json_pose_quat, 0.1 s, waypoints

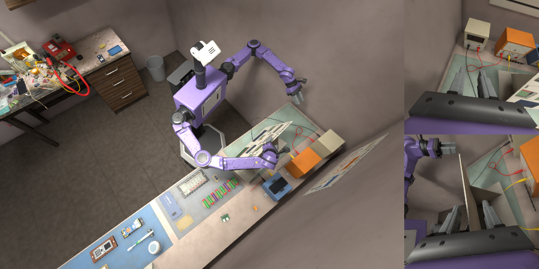R 583 4 273, -18 79 -58, 86 -16 -48, 50. L 565 397 239, 75 -13 -65, -18 -98 0, 30. Base. Camera 588 -576 1363, -31 30 -90, 77 63 -5
{"right": {"position": [0.583, 0.004, 0.273], "rotation": [0.428, -0.744, -0.489, -0.157], "gripper": 0.050}, "left": {"position": [0.565, 0.397, 0.239], "rotation": [0.036, 0.903, -0.080, 0.420], "gripper": 0.030}, "base": [0.000, 0.000, 0.000]}

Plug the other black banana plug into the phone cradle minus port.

{"right": {"position": [0.593, 0.002, 0.297], "rotation": [0.429, -0.748, -0.482, -0.155]}, "left": {"position": [0.564, 0.397, 0.239]}}
